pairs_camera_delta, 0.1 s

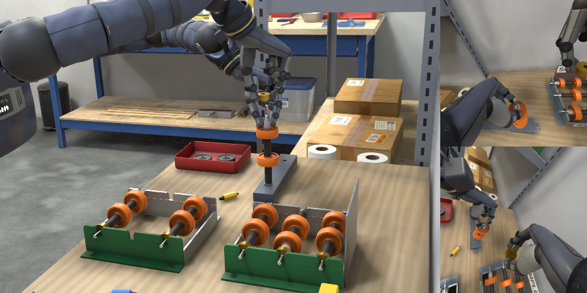R 82 -101 1047, 4 94 33, 86 -20 47, 20, tips 14 26 124, 25 61 126, 6 61 125, -10 43 56, -22 41 51. L 103 -56 1193, 9 99 -13, -100 9 -3, 5, tips 15 -31 124, 16 -55 126, 7 -45 63, -10 -43 56, -22 -41 51. Base. Camera 523, -4 -94 -33

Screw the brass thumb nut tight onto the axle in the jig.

R: position x=+0 y=+0 z=+0 grip=-14 thumb thumb_x=+1 thumb_y=+13 thumb_z=-3 index index_x=-2 index_y=-7 index_z=-2 middle middle_x=+0 middle_y=-4 middle_z=-1 ring ring_x=+0 ring_y=+0 ring_z=+0 little little_x=+0 little_y=+0 little_z=+0 | L: position x=+0 y=+0 z=+0 grip=-5 thumb thumb_x=+1 thumb_y=-11 thumb_z=-3 index index_x=+1 index_y=+10 index_z=-4 middle middle_x=+0 middle_y=+0 middle_z=+0 ring ring_x=+0 ring_y=+0 ring_z=+0 little little_x=+0 little_y=+0 little_z=+0 | base forward=+0 left=+0 turn_left=+0.0
